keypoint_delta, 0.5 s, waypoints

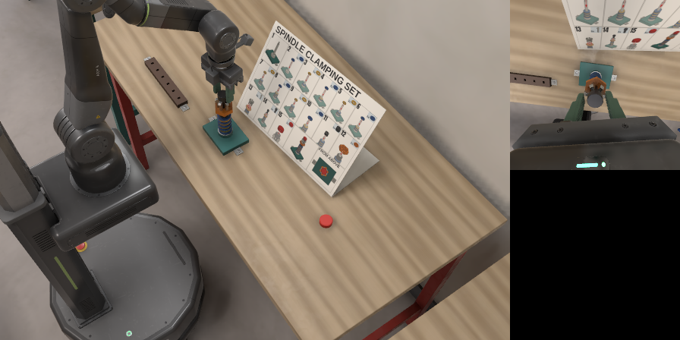R -89 1210 1048, -1 100 0, 72 1 -69, 39. Base. Camera 2249, 0 83 55, 100 0 0

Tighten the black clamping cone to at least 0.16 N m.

R500499499491501468513500528 B500501500
